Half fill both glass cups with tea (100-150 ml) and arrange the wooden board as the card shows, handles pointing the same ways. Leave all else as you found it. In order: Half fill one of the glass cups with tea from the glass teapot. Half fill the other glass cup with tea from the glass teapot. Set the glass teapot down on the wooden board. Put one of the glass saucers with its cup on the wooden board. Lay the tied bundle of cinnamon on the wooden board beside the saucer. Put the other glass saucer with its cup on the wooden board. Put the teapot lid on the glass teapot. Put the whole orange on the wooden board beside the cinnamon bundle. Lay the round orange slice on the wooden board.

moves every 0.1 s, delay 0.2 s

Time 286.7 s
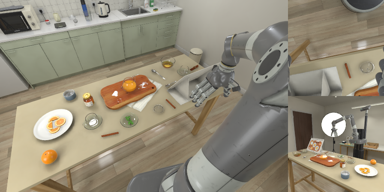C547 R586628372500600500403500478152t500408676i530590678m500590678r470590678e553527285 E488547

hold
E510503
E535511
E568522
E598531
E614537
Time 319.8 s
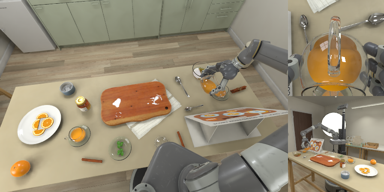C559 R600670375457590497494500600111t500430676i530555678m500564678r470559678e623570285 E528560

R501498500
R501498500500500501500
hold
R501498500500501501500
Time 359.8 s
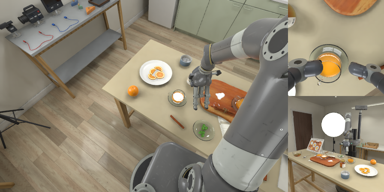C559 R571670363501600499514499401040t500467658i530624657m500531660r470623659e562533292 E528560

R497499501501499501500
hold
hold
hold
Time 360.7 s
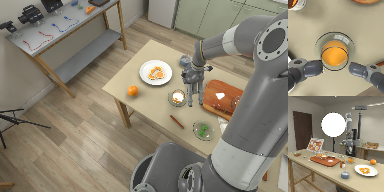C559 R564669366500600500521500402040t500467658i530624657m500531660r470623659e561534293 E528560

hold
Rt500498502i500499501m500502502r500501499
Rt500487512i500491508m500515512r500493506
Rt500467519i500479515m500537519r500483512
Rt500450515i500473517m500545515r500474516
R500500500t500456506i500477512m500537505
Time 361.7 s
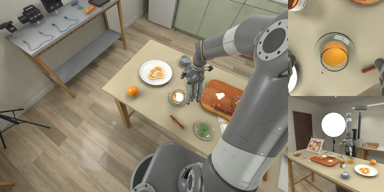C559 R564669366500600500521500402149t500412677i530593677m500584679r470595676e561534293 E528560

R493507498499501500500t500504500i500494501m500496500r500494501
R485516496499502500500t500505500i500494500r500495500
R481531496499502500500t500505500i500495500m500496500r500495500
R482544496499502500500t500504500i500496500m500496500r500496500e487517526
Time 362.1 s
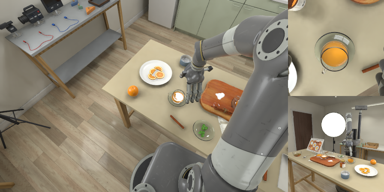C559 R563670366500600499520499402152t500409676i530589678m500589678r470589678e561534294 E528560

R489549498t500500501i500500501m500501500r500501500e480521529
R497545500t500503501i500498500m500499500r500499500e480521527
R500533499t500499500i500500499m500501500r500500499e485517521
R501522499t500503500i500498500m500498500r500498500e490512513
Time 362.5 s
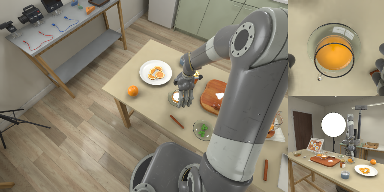C559 R556687364500600497518497402146t500414676i530583679m500584679r470583678e555541304 E528560

R501514500t500506502i500498501m500497501r500497501e494508508
R500509500t500501499i500499500m500498499r500499500e498505505
R500504500t500499500m500501500r500499500
Rt500502500i500498500m500499500r500498500
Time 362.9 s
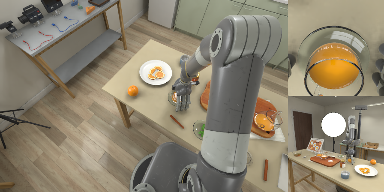C559 R556699364500600498518498402143t500417677i530582679m500583679r470582678e550547311 E528560

Rt500507502i500496501m500497501r500496501
Rr500496501
Rt500499498i500502499m500500499r500502499
R500500499t500497498
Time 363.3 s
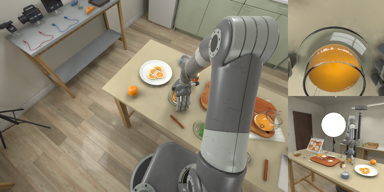C559 R556700364500600499518499402140t500418677i530579679m500581679r470579679e550548312 E528560

R500499499t500496498m500502499
hold
Rt500499500
Rt500501500
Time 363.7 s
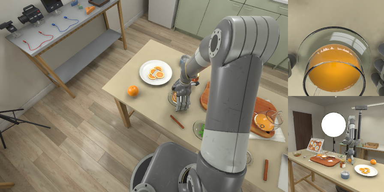C559 R556700364500600498518498402141t500416676i530581678m500581678r470581678e550548311 E528560

hold
Rt500506500i500495500m500496500r500495500
Rt500513500i500488500m500488500r500487500
Ri500488500m500488500r500488500
Rt500508500i500488500m500489500r500488500
Rt500493500i500488500m500501500r500487500
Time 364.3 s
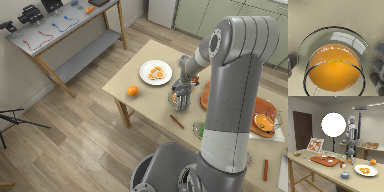C559 R556699364500600498518498402136t500420676i530578678m500578678r470578678e550548312 E528560

Ri500488500m500501500r500487500
Rt500501500i500500501m500498500r500501500
Rt500512502i500501501m500494501r500503501
Rt500520502i500498500m500491501r500501500
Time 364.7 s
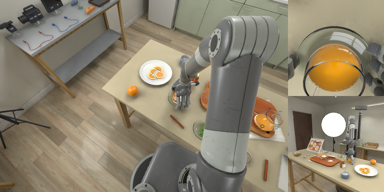C559 R556700364500600498518498402127t500421676i530560678m500572678r470561678e550548312 E528560

Rt500516502i500494500m500492501r500493500
Rt500517501i500489500m500487501r500488500
Ri500488500m500486501
hold
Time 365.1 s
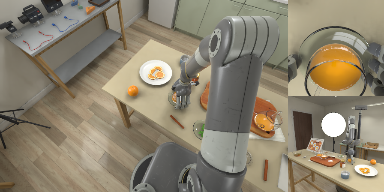C559 R556700364500600498518498402119t500426676i530562678m500569678r470562678e550548312 E528560

Ri500490500
hold
R500498501
R500493501
R500487500
R500478499i500491500m500489500r500491500
R500469499
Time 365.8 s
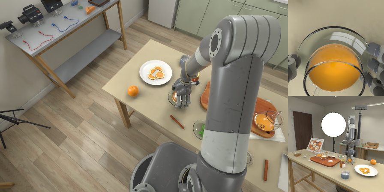C560 R556698364500600498518498402119t500425676i530561678m500568678r470561678e550547311 E528560

R502462499
R506460498500501500500
R517463494500504500500
R528468491499506500500
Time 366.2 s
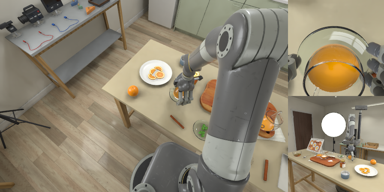C559 R557684364500600498518498402119t500425676i530560678m500568678r470561678e549540303 E528560

R539475489499507500500
R546482490500509500500
R550488492500510500500
R552492495499510500500e521501499
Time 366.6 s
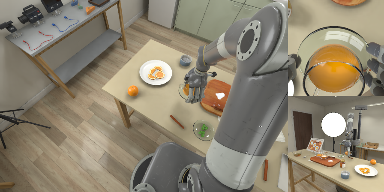C559 R571671360500600498508498400119t500425676i530560678m500568678r470561678e553533293 E528560

R552496499499511500500
R553498503500511500500
R551499507500511500500
R550499511500511499500
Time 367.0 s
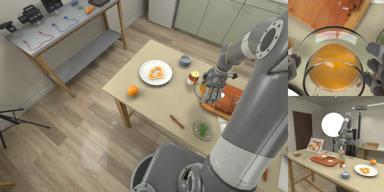C559 R594669359500600498492498400119t500425676i530560678m500568678r470561678e561534293 E528560

R550501517501511499500
R548504520501511500500
R546508523500510500500
R543513525500509499500
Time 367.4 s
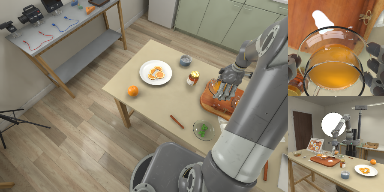C559 R613669364499600498477498403119t500425676i530560678m500568678r470561678e570540300 E528560

R537520525501508499500
R530526522501507499500
R519530515501505499500
R509532508e513522510
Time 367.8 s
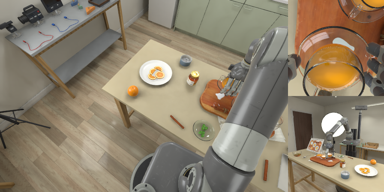C559 R634677376499600497462497408119t500425676i530560678m500567678r470561678e580555311 E528560

R503527503
R500520500
R499514499
R499509500501501500500
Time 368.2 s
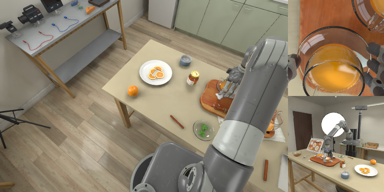C559 R638690379499600497459497409119t500425676i530560678m500567678r470561678e586566317 E528560

R500504500
hold
hold
hold
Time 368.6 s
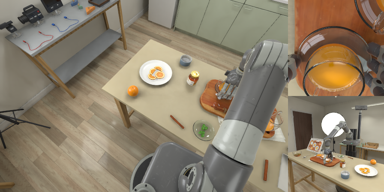C559 R638694379499600498458498409119t500425676i530560678m500567678r470561678e586568318 E528560

R500500500t500514502i500494501m500492501r500494501
Rt500505501i500498500m500497500r500498500
Rt500499500i500501500m500501500r500501500
Rt500498500i500502500m500502500r500502500
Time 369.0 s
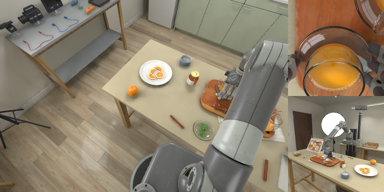C559 R638694379499600498458498409120t500425676i530561678m500568678r470562678e586568318 E528560

Rt500497500i500503500m500503500r500503500
Rt500496500i500504500m500504500r500504500
Rt500492500i500515500m500511500r500515500
Rt500495500i500515500m500509500r500515500
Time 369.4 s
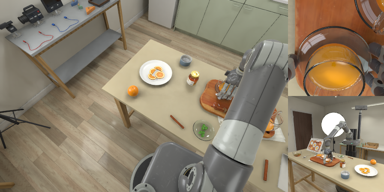C559 R638694379499600498458498409126t500422676i530564678m500571678r470564678e587568318 E528560

Rt500498500m500505500
Rt500501500
hold
Rt500501500
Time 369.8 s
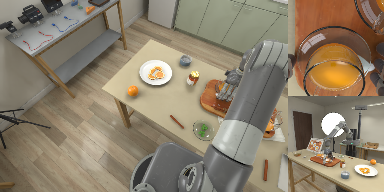C559 R638694379499600498458498409140t500417676i530578678m500580678r470579678e587568318 E528560

R500498500
R500489500
R500478499
R500466499
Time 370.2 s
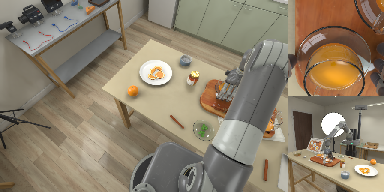C559 R638693379499600498458498409138t500418676i530579678m500580678r470579678e586568318 E528560

R499458498
R495460489
R491468476499499500500
R487478459
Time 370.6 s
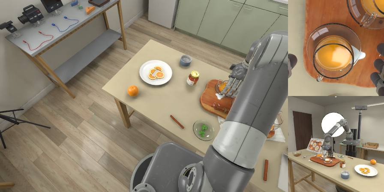C559 R638677378499600499458499409138t500418676i530579678m500580678r470580678e584561314 E528560

R485486445500499500500
R486494436500498501500e491464462
R488498433499498501500e494470462
R492500434e494475464
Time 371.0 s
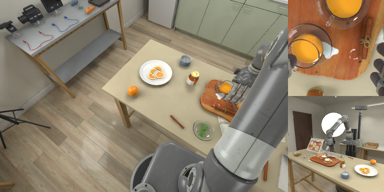C559 R632669358500600499460499408138t500418676i530579678m500580678r470580678e577545302 E528560

R496500434499499501500
R500500433499498501500
R505500432
R510501433498499500500
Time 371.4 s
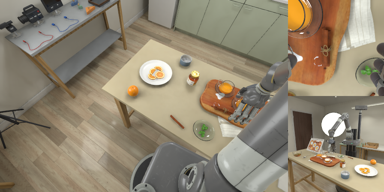C559 R629668329499600499462499407138t500418676i530579678m500580678r470580678e575532285 E528560

R513501435498499500500
R517500436499499500500
R521500437499498500500
R523500443
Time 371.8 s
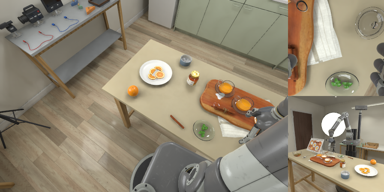C559 R634669299500600499464499407138t500418676i530579678m500580678r470580678e575527272 E528560

R521500452499499501500
R517500464
R512500476
R506500489
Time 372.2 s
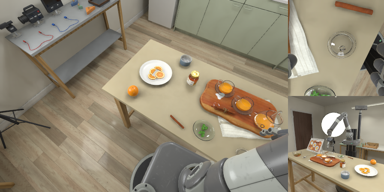C559 R643668276499600499466498406138t500418676i530579678m500580678r470580678e579526264 E528560

hold
hold
hold
hold
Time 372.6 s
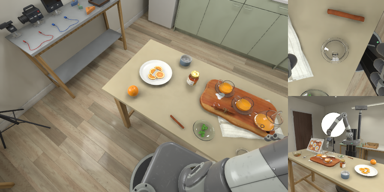C559 R646669271499600498466498406138t500418676i530579678m500580678r470580678e581526263 E528560

R495509501t500509500i500492500m500491500r500492500
R490520502t500513500i500489500m500487500r500488500
R485533504500500499500i500489500m500487500r500489500
R483543504t500507500i500496500m500494500r500495500e523512511
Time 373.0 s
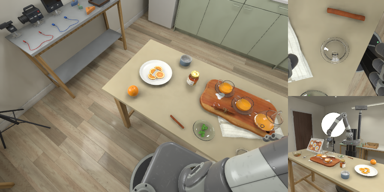C559 R645670272499600498466498406134t500420676i530577678m500577678r470578678e581527264 E528560

R486547503t500505500i500496500m500496500r500495500
R493543501501500500500t500499501i500500499r500499500
R497533501t500499501i500496500m500495500r500496500
R499522500t500501500m500499500r500498500
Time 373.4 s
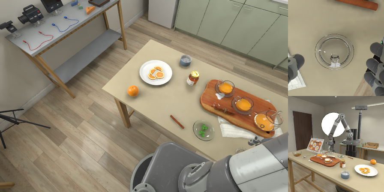C559 R638690273499600498466497406110t500432676i530566678m500565678r470566678e591532269 E528560

R499513500t500504500m500498500
R500508500t500510500i500495500m500496500r500496500
R500504500t500501500i500499500m500500501r500499500
R500501500t500500499i500501500m500502501
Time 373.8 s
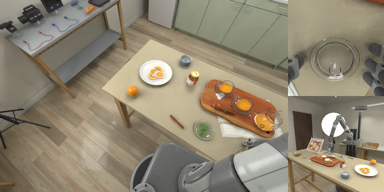C559 R638699273499600498467498406106t500432676i530564678m500562678r470564678e600539271 E528560

Rm500503500
Rr500501500
Rt500504500i500496500m500497500r500496500
Rt500513500i500489500m500488500r500488500
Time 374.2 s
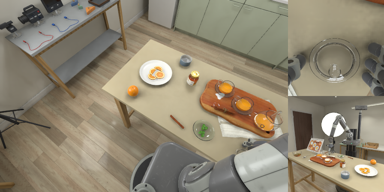C559 R638700273500600499467499406106t500434676i530563678m500563678r470563678e601539271 E528560

Ri500488500r500488500
Ri500488500m500489500r500488500
Rt500494500i500488500m500501500r500488500
Ri500488500m500501500r500488500
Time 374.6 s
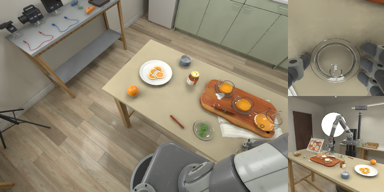C559 R638700273500600499467499406089t500443676i530553678m500554678r470552678e601539271 E528560

Rt500499500i500501500m500499500r500501500
Rt500505501i500503500m500497500r500502500
Rt500509501i500503500m500495500r500502500
Rt500511500i500497500m500493500r500497500
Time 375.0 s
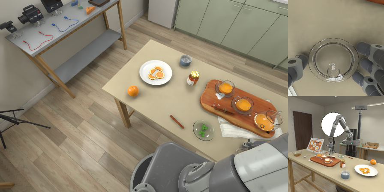C559 R638700273500600498467498406092t500438676i530544678m500554678r470544678e601539271 E528560

hold
Rm500493499r500496499
Ri500497499m500492499r500495499
hold
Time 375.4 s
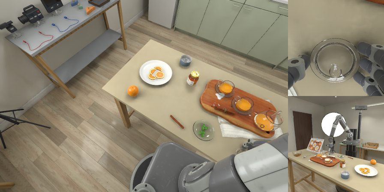C559 R638700273500600499467499406087t500443676i530544678m500553678r470545678e601539271 E528560

hold
hold
R500495500
R500487500
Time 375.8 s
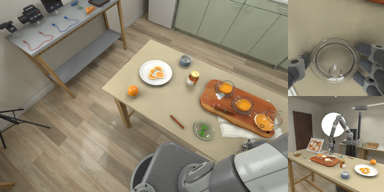C559 R638700273500600499467499406087t500442676i530543678m500552678r470544678e601539271 E528560

R500476500
R500466500
R500452500
R501440502
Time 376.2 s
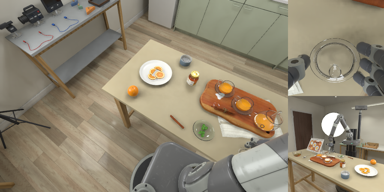C559 R638692273500600499467499406087t500442676i530543678m500552678r470544678e596536270 E528560

R508437509500498500500
R517440518499496500500
R529452530499494501500
R539466541499492501500e512506511
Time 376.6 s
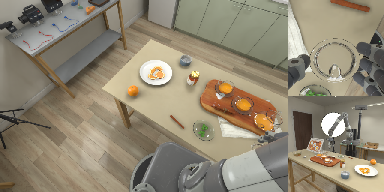C559 R641666276501600499468500405087t500442676i530543678m500552678r470544678e577525263 E528560

R545481548499491501500
R547492551500490501500
R547500553501490500500
R547505551501490499500
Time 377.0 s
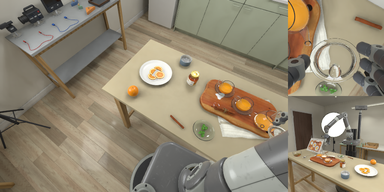C559 R657653294500600498480498402087t500442676i530543678m500552678r470544678e579526266 E528560

R543511546501491499500
R536517539501492499500
R523521526501495499500
R512520513501498499500
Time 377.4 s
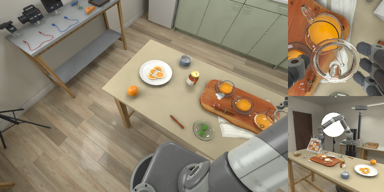C559 R676656315500600498494498400087t500442676i530543678m500552678r470544678e595539281 E528560

R504511504501499499500
R501503500i500499500r500496500
hold
hold
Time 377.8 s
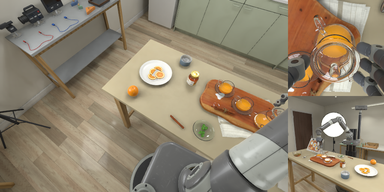C559 R681663321500600498498498400087t500442676i530543678m500552678r470544678e602547286 E528560

R500508501
R500516501
R500521500
R500520500
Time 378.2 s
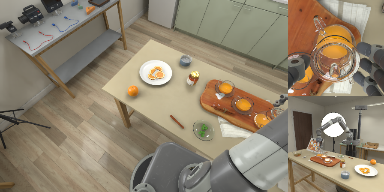C559 R681665321500600498498498400087t500442676i530543678m500552678r470545678e602548287 E528560

R500516500
R500511500
R500505500
hold
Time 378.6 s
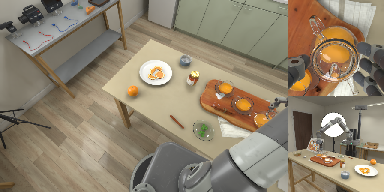C559 R681673321500600498498498400087t500442676i530543678m500552678r470545678e604551288 E528560

hold
hold
Rt500506500i500499500m500494500r500497500
Rt500502500m500498500r500499500
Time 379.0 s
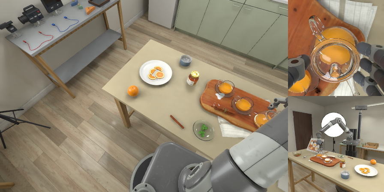C559 R681674321500600498498498400087t500442676i530543678m500553678r470545678e605552289 E528560

Rt500499500i500501500m500501500r500501500
Rt500498500i500502500m500502500r500502500
Rt500497500i500504500m500503500r500504500
Rt500496500i500505500m500504500r500505500
